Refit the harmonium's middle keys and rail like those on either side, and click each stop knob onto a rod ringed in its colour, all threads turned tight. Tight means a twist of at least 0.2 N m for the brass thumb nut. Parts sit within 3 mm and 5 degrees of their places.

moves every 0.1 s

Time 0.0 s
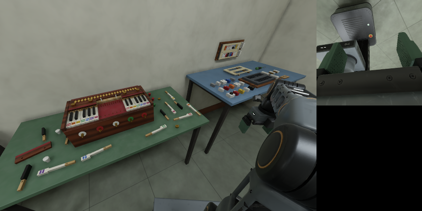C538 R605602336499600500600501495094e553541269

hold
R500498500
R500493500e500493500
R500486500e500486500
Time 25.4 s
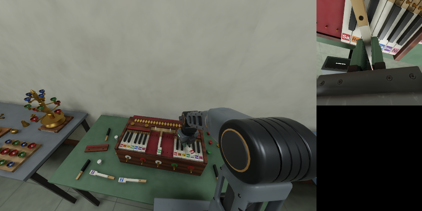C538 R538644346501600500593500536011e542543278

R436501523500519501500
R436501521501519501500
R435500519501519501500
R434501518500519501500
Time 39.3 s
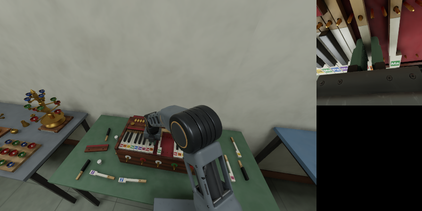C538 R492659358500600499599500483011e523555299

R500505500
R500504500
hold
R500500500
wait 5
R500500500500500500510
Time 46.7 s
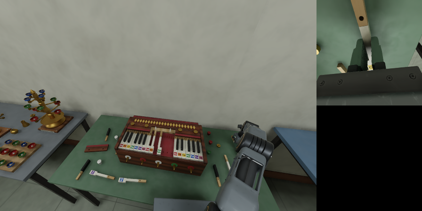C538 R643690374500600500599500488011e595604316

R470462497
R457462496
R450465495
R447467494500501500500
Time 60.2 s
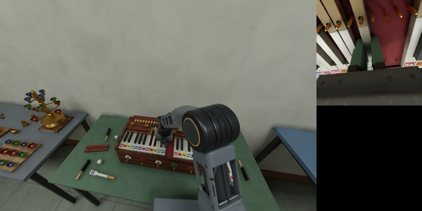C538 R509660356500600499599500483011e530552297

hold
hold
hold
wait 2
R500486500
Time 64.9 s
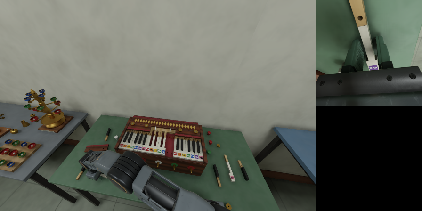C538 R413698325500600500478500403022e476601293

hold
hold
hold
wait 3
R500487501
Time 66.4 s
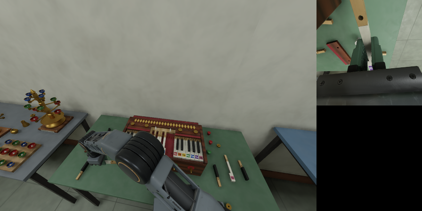C538 R427660329499600500500500400011e491570290

R548463513500479499500
R554477515500476499500
R558490516500474499500
R561497517500473499500
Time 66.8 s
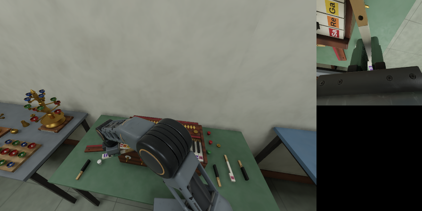C538 R448649335499600500533501406011e506557288

R561498518500473499500
R561498517500473499500
R561498517500472499500
R561498517500472499500
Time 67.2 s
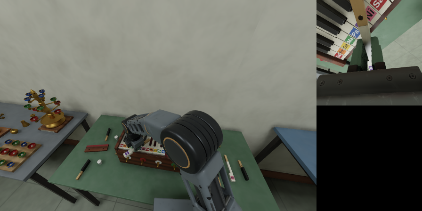C538 R473648342499600500567501425011e519550288

R561498518500473499500
R561498517500473499500
R561498517500473499500
R560499517500473499500
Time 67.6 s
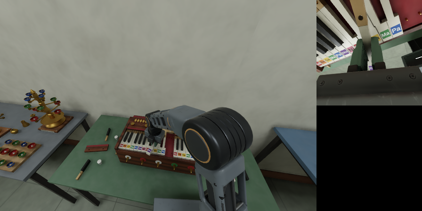C538 R499647349499600500590501457011e530547287

R556501516500475499500
R540510512500482499500
R521518507500490499500
R507515503
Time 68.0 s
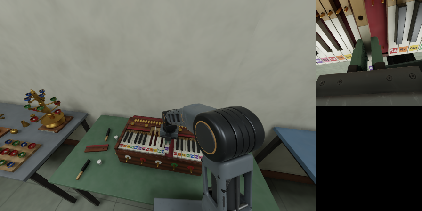C538 R515651354499600499598500482011e534548290

hold
hold
R500500500
hold
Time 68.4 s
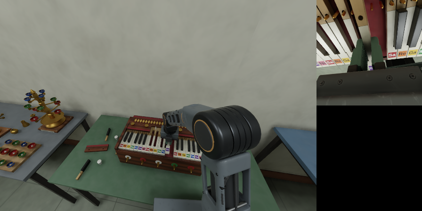C538 R516652354500600500599500483011e534548291

R500502500
R500503500
R500505500
R500505500
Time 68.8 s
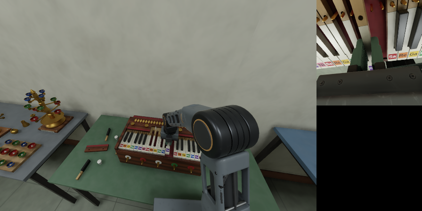C538 R516653354500600500599500483011e534548292

R500505500
R500506500
R500506500
R500505500
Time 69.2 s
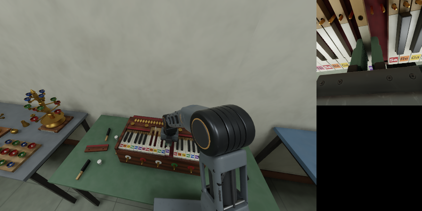C538 R516656354500600500599500483011e534549293

R500505500
R500505500
R500506501
R500505500
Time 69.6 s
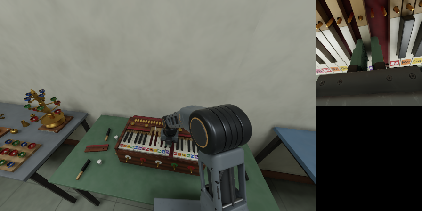C538 R516659354500600500599500483011e533550295

R500505500
R500505500
hold
R500500500
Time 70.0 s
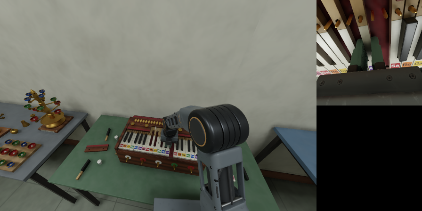C538 R516660354500600499599500483011e533551296

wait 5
R500500500500500500510
R500500500500500500506
hold
hold
hold
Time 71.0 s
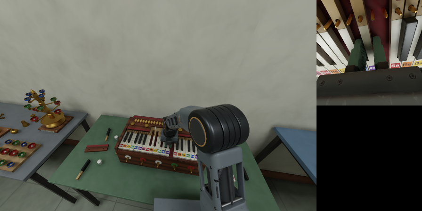C538 R516660354500600499599500483017e533551296

hold
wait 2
R501486501
R504474499
R521474493
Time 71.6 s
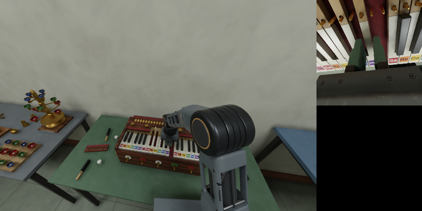C538 R517654354500600500599500483017e534549292

R541484487499499500523
R556492483
R561497481500499500500
R563500480500499499500
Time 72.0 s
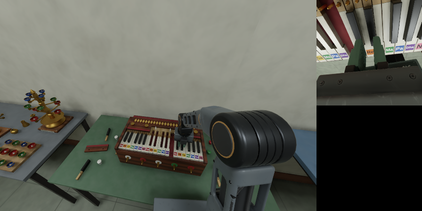C538 R537650348499600499599501484017e542544284

R563501480500499499500
R565501479500499499500
R565500479500498499500
R565501479
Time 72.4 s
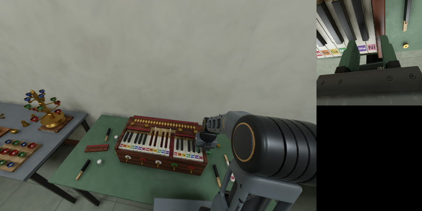C538 R564650340499600500599501486040e549543278

R563505480
R558519482500499499500
R552534484
R548544486499499499500
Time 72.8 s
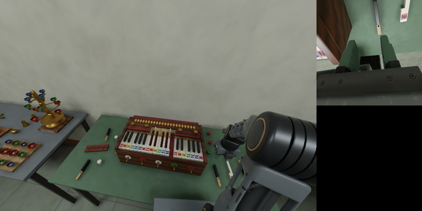C538 R586655333499600500599501487040e559545282

R546546486
R546548486500499499500
R544546487
R537539488500499499500
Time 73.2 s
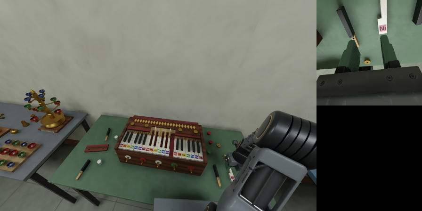C538 R607676327499600500599501489040e575555292

R528530491
R515516496
hold
hold
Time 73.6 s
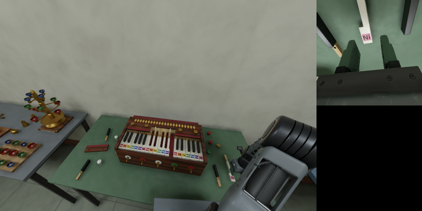C538 R614684324500600500599500489040e583561294

hold
R501508511500500500486
R501516521
R501520527
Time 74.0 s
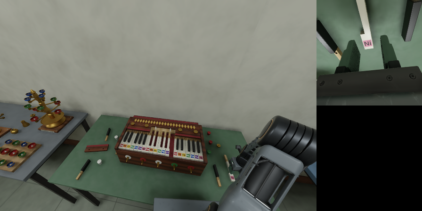C538 R614687328500600500599500489040e584564298

R502519526500501500500
R501518518
R501516508
R500510501
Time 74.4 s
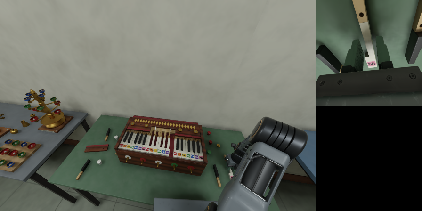C538 R615695336500600499599500488026e586572304

R500505500
R500502500
hold
R500500500500500500474
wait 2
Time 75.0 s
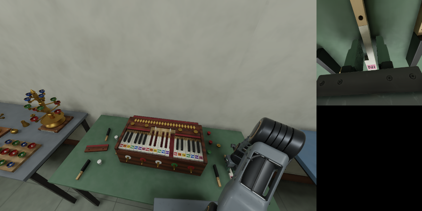C538 R615696336500600500599500488026e587572305

hold
hold
hold
hold
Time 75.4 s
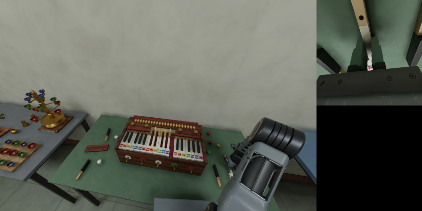C538 R615697336500600500599500488012e587572305

hold
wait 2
R500486500
R497472500
R486459502
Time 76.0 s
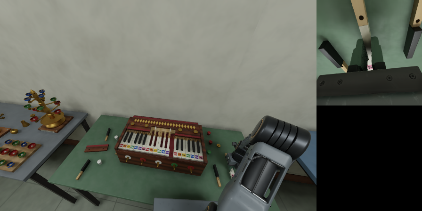C538 R614689336500600500599500488011e585568303

R473454505
R463451508
R457452508500501500500
R455454508
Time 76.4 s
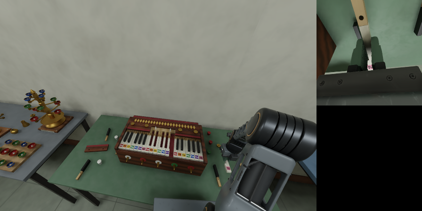C538 R598669339501600500599499488011e570555295

R454454509500501501500
R453454509
R452456509500501501500
R447466511
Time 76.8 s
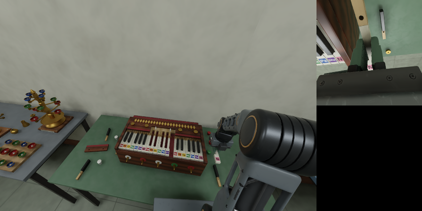C538 R581652342501600500599500487011e556545284

R441477512500501501500
R437489513
R435496513500501501500
R435499514
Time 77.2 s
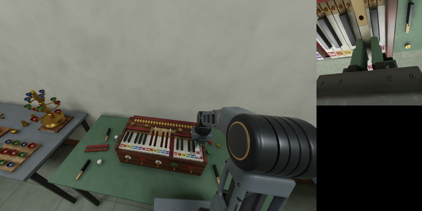C538 R552646348501600500599500485011e547543281

R435500513500502501500
R436501513
R439503513
R455511509
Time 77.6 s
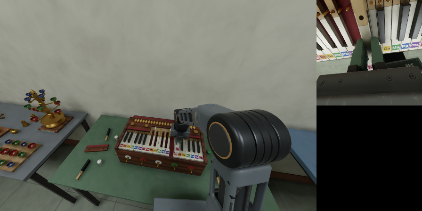C538 R529646352501600500599499484011e540545285

R475519505
R490515502
R497506501
hold
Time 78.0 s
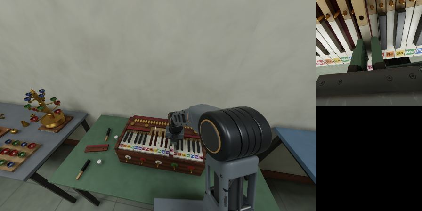C538 R523651353500600500599500484011e537547289

hold
hold
R500501501
R500503501499501500500
R500505500
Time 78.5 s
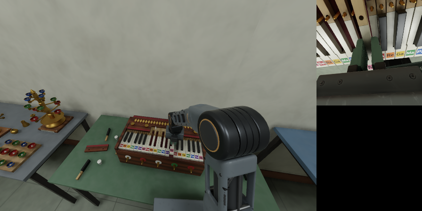C538 R523652354500600499599500483011e537547290

R500505500
R500505500
R500505500
R500506500
